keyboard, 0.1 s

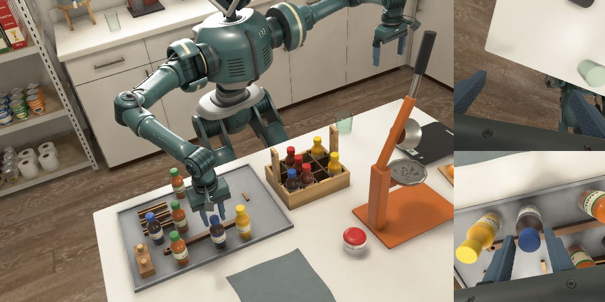R -167 848 801, 0 100 0, -93 0 -37, 39. L 479 721 1380, 0 100 0, -86 0 -51, 110. Base. Camera 1720, -9 61 79, 99 15 0

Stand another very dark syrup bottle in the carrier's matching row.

R> x39
